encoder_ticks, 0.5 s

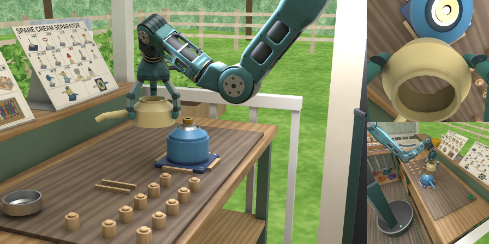R joints 33 29 96 -35 -101 -132, 436 -303 178, 1 0 -100, 9 100 0, 118, tips 0 -70 153, 57 33 152, -58 34 153. Torso joints 778. Base. Camera 546 991 491, -14 -96 -26, -99 15 0
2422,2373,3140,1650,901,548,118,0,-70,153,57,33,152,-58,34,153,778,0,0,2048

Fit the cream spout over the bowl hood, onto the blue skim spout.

2577,2278,3406,1902,899,146,104,0,-66,153,49,28,153,-51,30,153,778,0,0,2048
